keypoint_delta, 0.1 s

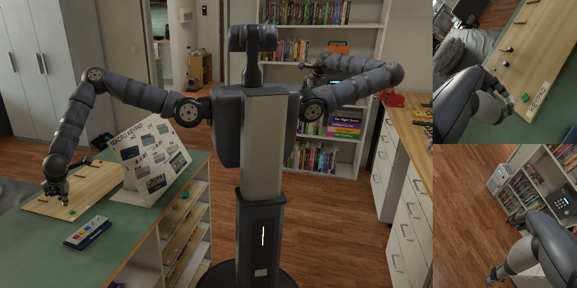R 458 424 1522, 0 100 0, -14 0 99, 96, tips 15 -12 123, 21 106 124, 4 106 125, -13 107 122, -28 104 102. L -565 637 929, -1 100 -1, 64 0 -76, 3, tips 15 -35 123, 16 -60 125, 7 -45 63, -10 -42 56, -22 -41 51. Base. Camera 714, -1 41 91, 100 2 0

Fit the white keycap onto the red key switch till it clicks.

R500500500 L532501449497500504502500496t501489496i501512496m500500499r499498499l500499499 B500500500
